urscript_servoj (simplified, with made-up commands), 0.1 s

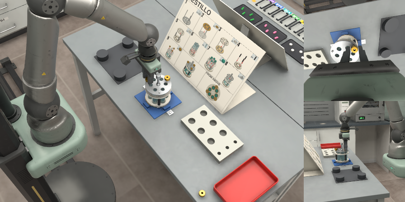R joints -11 13 -23 124 7 45 167, 428 -65 967, 0 0 -100, 7 100 0, 25. Torso joints 506. Base. Camera -67 -767 2004, 35 47 -81, 81 -59 0
servoj([-0.1977, 0.2193, -0.4034, 2.1599, 0.1260, 0.7850, 2.9216])
rq_move(196)
set_torso([0.506])
set_base([0.000, 0.000, 0.0000])

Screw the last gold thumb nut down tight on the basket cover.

servoj([-0.2004, 0.2102, -0.4054, 2.1558, 0.1203, 0.7972, 2.9267])
